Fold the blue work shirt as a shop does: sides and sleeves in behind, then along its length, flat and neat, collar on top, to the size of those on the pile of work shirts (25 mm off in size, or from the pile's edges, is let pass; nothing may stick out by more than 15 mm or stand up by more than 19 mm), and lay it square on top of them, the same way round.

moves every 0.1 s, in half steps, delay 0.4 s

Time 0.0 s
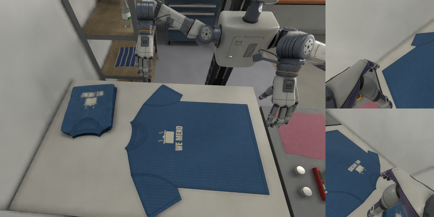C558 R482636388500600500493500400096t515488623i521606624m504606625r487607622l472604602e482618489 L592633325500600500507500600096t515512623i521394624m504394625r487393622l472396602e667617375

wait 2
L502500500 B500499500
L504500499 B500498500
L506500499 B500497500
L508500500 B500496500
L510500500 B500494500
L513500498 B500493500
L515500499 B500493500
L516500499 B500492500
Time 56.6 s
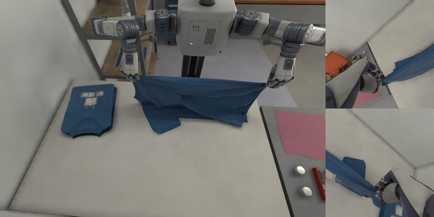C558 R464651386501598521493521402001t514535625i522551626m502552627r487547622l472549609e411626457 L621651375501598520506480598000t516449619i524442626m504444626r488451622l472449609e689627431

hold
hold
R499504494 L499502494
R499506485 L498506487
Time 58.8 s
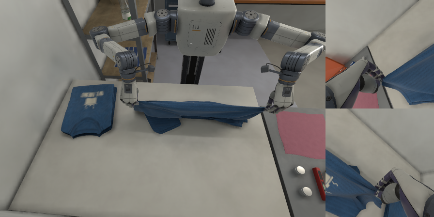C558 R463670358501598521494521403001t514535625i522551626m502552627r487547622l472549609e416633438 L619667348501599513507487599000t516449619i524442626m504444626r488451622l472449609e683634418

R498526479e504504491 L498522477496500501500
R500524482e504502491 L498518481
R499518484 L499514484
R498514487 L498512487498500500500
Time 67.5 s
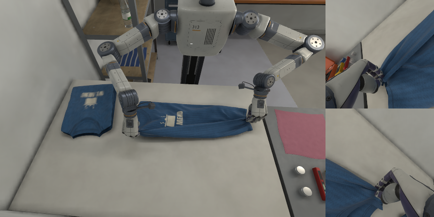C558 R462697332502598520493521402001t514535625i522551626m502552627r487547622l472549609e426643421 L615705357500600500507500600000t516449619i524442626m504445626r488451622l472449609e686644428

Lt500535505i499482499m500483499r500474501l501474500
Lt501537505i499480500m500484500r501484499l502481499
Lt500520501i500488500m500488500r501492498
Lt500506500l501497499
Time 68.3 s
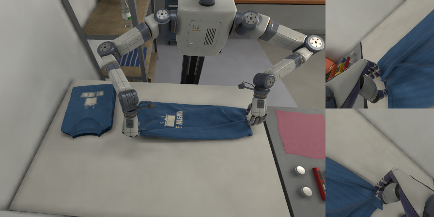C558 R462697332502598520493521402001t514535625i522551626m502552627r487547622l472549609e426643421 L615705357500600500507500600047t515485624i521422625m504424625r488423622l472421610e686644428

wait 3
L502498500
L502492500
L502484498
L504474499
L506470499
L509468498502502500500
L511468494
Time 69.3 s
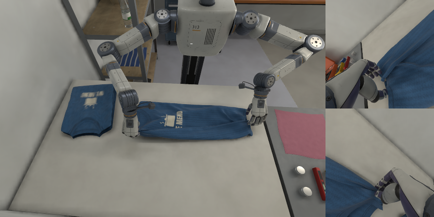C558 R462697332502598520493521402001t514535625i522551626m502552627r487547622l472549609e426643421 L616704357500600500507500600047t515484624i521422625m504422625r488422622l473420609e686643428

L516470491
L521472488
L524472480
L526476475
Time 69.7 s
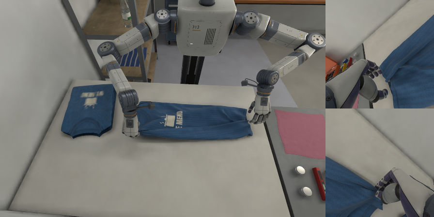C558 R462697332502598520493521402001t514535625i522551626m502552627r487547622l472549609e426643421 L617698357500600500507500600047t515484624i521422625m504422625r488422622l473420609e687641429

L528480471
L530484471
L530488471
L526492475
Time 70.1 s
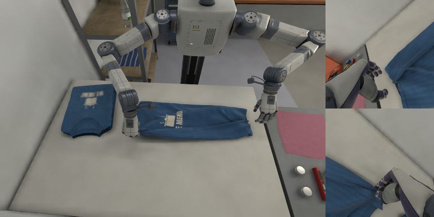C558 R462697332502598520493521402001t514535625i522551626m502552627r487547622l472549609e426643421 L621692354500600501508499600047t515484624i521422625m504422625r488422622l473420609e688638431

L519496477e502490498
L513498484e500494498
L508498491e500500500
hold
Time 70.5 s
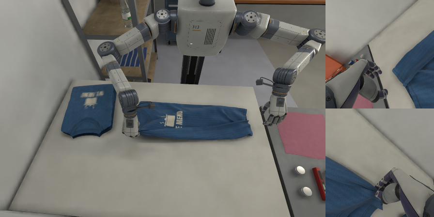C558 R462697332502598520493521402001t514535625i522551626m502552627r487547622l472549609e426643421 L627688348500600501508499600047t515484624i521422625m504422625r488422622l473420609e688637431

hold
hold
L489504496
L478508487
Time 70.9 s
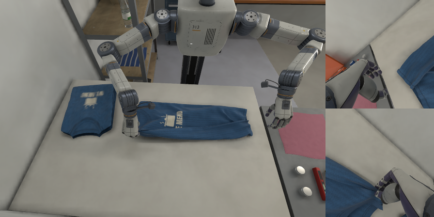C558 R462697332502598520493521402001t514535625i522551626m502552627r487547622l472549609e426643421 L630687344500600501508499600047t515484624i521422625m504422625r488422622l473420609e688636431

L467514481
L460522476498500500500
L459532473498498500500
L458538475
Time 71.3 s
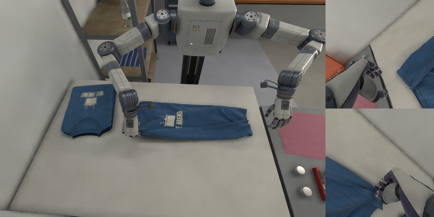C558 R462697333502598520493521402001t514535625i522551626m502552627r487547622l472549609e426643421 L629688343500600501508500600047t515484624i521422625m504422625r488422622l473420609e688636430

L466542479
L475544485
L482548488e484518480
L485546493
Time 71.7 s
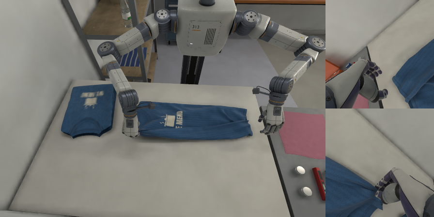C558 R462697332502598520493521402001t514535625i522551626m502552627r487547622l472549609e426643421 L621693338500600500507500600047t515484624i521422625m504422625r488422622l473420609e684641422

L493538494
L496528497
L500514500
hold
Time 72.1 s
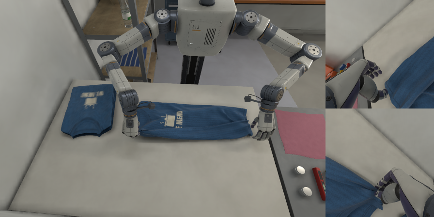C558 R462697332502598520493521402001t514535625i522551626m502552627r487547622l472549609e426643421 L615704335500600500507500600047t515484624i521422625m504422625r488422622l473420609e679647415

hold
hold
L500502500
L500504500
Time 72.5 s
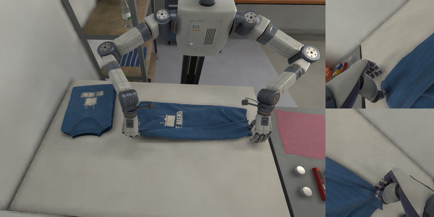C558 R462697332502598520493521402001t514535625i522551626m502552627r487547622l472549609e426643421 L615708334500600500507500600047t515484624i521422625m504422625r488422622l473420609e678649415

L500506500
L500506500
L500506500
L500506500
hold
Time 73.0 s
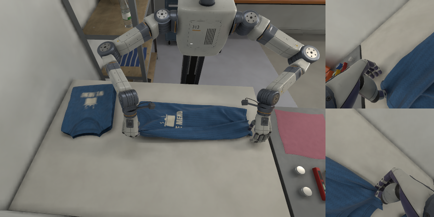C558 R462697332502598520493521402001t514535625i522551626m502552627r487547622l472549609e426643421 L615709334500600500507500600047t515484624i521422625m504422625r488422622l473420609e678649415

L500504500
L500506500
hold
hold
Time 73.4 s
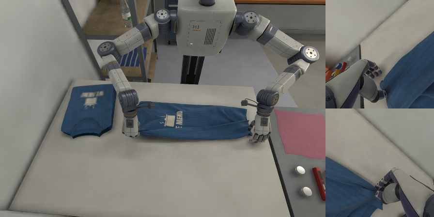C558 R462697332502598520493521402001t514535625i522551626m502552627r487547622l472549609e426643421 L615710334500600500507500600047t515484624i521422625m504422625r488422622l473420609e678650415

L500506500t500500501
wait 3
Lt501496500i500503500m500503500r500504500l500504500
Lt501495500i500505500m500505500r500505500l500505500
Lr500505500l500505500
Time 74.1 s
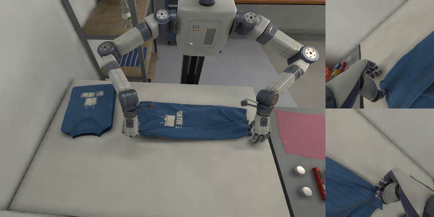C558 R462697333502598520493520402001t514535625i522551626m502552627r487547622l472549609e426643421 L614710334500600500507500600047t514484625i521422625m504422625r488422622l473420609e678650415

Lt500495499i500504500m500505500r500505500l500505500
Lt500495499i500504500m500504500r500505500l500505500
Lt500495500i500504500m500505500r500505500l500505500
L500504500i500504500m500505500r500505500l500505500
Lt501496500i500504500m500505500r500505500l500505500
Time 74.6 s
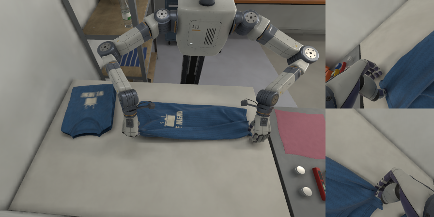C558 R462697333502598520493520402001t514535625i522551626m502552627r487547622l472549609e426643421 L614710335500600500507500600040t515481625i521427625m504427625r488427622l473425609e678650415

Lt501495500i500504500m500505500r500505500l500505500
Lt501495500i500504500m500505500r500505500l500505500
Lt501495500i500504500m500505500r500505500l500505500
Lt501495500i500504500m500505500r500505500l500505500
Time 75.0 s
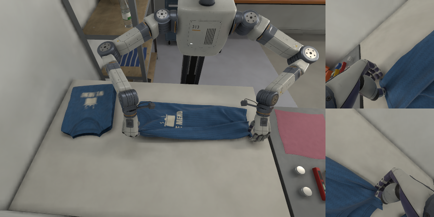C558 R462697333502598520493520402001t514535625i522551626m502552627r487547622l472549609e426643421 L614710335500600500507500600030t514477624i521432625m504433625r488434622l473432609e678650415

Lt500495500i500504500m500505500r500505500l500505500
Lt500495500i500504500m500505500r500505500l500505500
Lt500495500i500504500m500505500r500505500l500505500
Lt500494500i500504500m500505500r500505500l500505500
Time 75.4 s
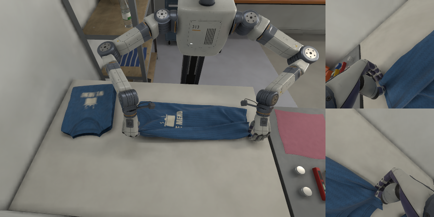C558 R462697333502598520493520402001t514535625i522551626m502552627r487547622l472549609e426643421 L614710335500600500507500600020t515473624i521437625m504439625r488440622l472438609e678650415

L502506498t501494500i500504500m500505500r500506500l500505500
Lt501494500i500505500m500505500r500506500l500505500
Lt501493500i500505500m500505500
Lt500493500i500506500
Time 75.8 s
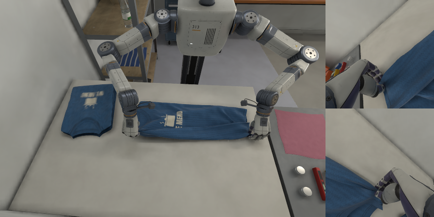C558 R462697333502598520493520402001t514535625i522551626m502552627r487547622l472549609e426643421 L614710335500600500507500600009t514468625i521442625m504446625r488446622l472445609e678650415

Lt500498499i500506499m500504499
Lt501496499i500506499m500502499
L502506500t502480494i499509497m500506497
Lt504466486i498516493m501510495
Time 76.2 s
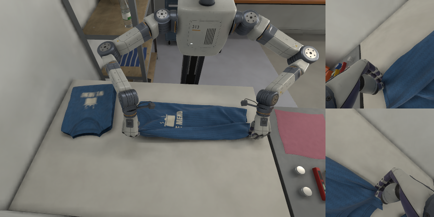C558 R462697333502598520493520402001t514535625i522551626m502552627r487547622l472549609e426643421 L614710334500600500507500600001t515464626i521446626m504450626r488453622l472450609e678650415

Lt506454475i497522488m502513492
hold
L500506500m502513492
Li497524488
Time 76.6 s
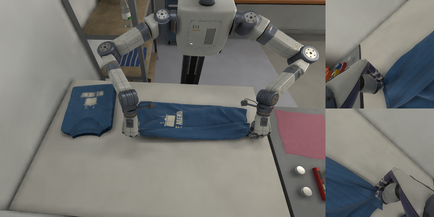C558 R462697333502598520493520402001t514535625i522551626m502552627r487547622l472549609e426643421 L614710334500600500507500600000t514463626i521449626m503451626r488453622l472451609e678650415

hold
hold
hold
hold
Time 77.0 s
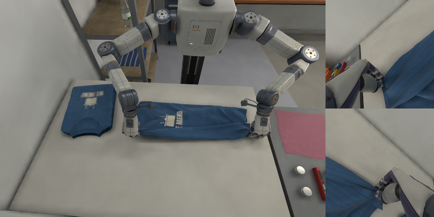C558 R462697333502598520493520402001t514535625i522551626m502552627r487547622l472549609e426643421 L614710334500600500507500600000t514459625i522447626m503450627r488453622l472451609e678650415

L500492498
L501484494
L502476490
L501472486500500498500t506461477
L502474480
L501480476
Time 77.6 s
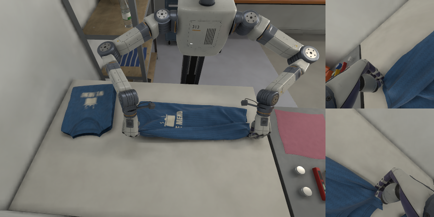C558 R462697332502598520493521402001t514535625i522551626m502552627r487547622l472549609e426643421 L615708334500600500507500600000t514457624i521446627m503450627r488453622l472451609e678649415

L502486470
L503488464
L502490460
L502492460
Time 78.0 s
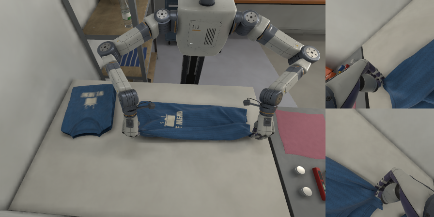C558 R462697332502598520493521402001t514535625i522551626m502552627r487547622l472549609e426643421 L615703330501600500507500600000t515457624i522446627m504450626r488453622l472451609e676648412

L501496464
L502498470
L501500484
L501500494
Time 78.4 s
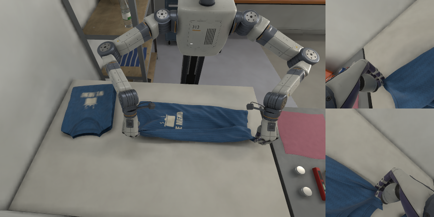C558 R462697332502598520493521402001t514535625i522551626m502552627r487547622l472549609e426643421 L615701323501600500507500600000t514457624i522446627m504451626r488453622l472451609e674648409

hold
hold
L500500500
hold
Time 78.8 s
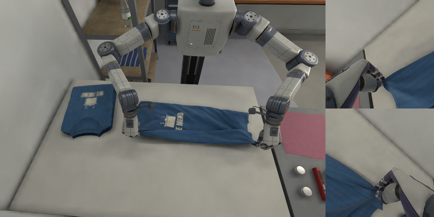C558 R462697332502598520493521402001t514535625i522551626m502552627r487547622l472549609e426643421 L616701318501600500507500600000t514457624i522446627m504451626r488453622l472451609e671649406

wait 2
L500492502
L501484506
L500474508
L500468510
L500464510
L500462512e509478504
L502460513
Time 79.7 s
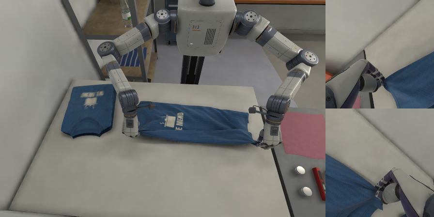C558 R462697332502598521493521402001t514535625i522551626m502552627r487547622l472549609e426643421 L616699318501600500507500600000t514457624i522446627m504451626r488453622l472451609e672648406

L502460513
L500464512
L498466510500502502500
L500472508
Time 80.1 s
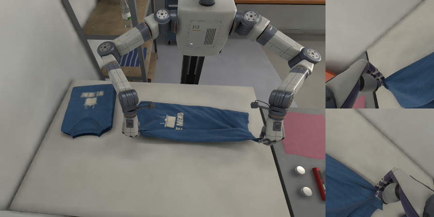C558 R462697332502598520493521402001t514535625i522551626m502552627r487547622l472549609e426643421 L615692321501600500507500600000t514457624i522446627m504451626r488453622l472451609e673645407

L501480506
hold
L500496500
L500500500
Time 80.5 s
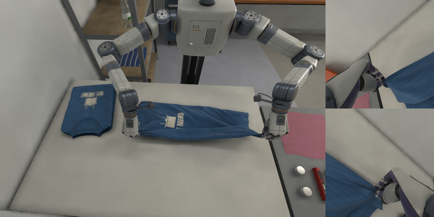C558 R462697332502598520493521402001t514535625i522551626m502552627r487547622l472549609e426643421 L615684323500600500507500600000t514457624i522446627m504451626r488453622l472451609e675642408

hold
hold
hold
hold
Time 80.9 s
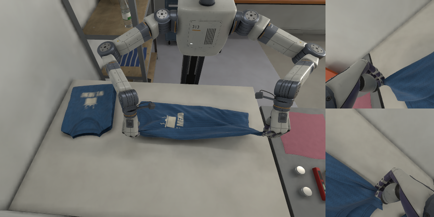C558 R462697332502598520493521402001t514535625i522551626m502552627r487547622l472549609e426643421 L615681324500600500507500600000t514457624i522446627m504451626r488453622l472451609e675641408

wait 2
L495494503t506464480i497524489m502513493
L490488508500498500500t504471485i498520491m501511494
L487482512t503479491i498516494m502509496
L487480514t502485494i498513495m503506497
L491476516502500500500t502488496i499511496
L492472517t501490497i499510497m501505498
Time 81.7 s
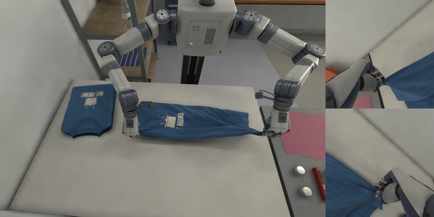C558 R462697332502598520493521402001t514535625i522551626m502552627r487547622l472549609e426643421 L615680324500600500507500600000t515457624i522446627m502451626r488453622l472451609e675641408

L494468517t501492497i500509497
L496468518t501493498i499508498
L498470518t500494498m500505497
L499472516i499507498m500504498
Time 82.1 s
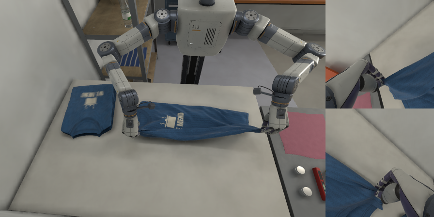C558 R462697332502598520493521402001t514535625i522551626m502552627r487547622l472549609e426643421 L612676328500600500507500600000t515458625i521446627m504451627r488453622l472451609e675639408

L500476512t500494498
L500482508i499505498
Lt500495499
hold
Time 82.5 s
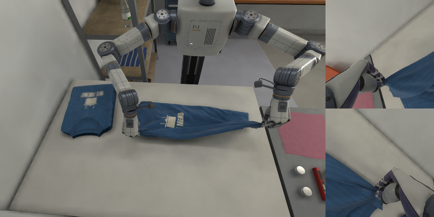C558 R462697332502598520493521402001t514535625i522551626m502552627r487547622l472549609e426643421 L612670331500600500506500600000t515459625i521447627m504451627r488453622l472451609e676638409

L500500500
Li500503499
hold
hold
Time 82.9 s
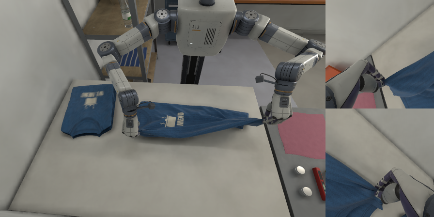C558 R462697332502598520493521402001t514535625i522551626m502552627r487547622l472549609e426643421 L612666333500600500507500600000t515460625i521448626m503451627r488453622l472451609e677637409

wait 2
R500504498 L500504498t501489497i500505499m501504498
R499508494502500500500 L501508496t502477492i499511496m501507496
R500512490504500499500 L502516492t504465482i498519491m501511493
R500514488504500499500 L502520488t506457475i497524488m501514492
R499516485506498501500 L504524489
R499518485506498501500 L502524488498500500500
R499520485506500499500 L503524486i497525488
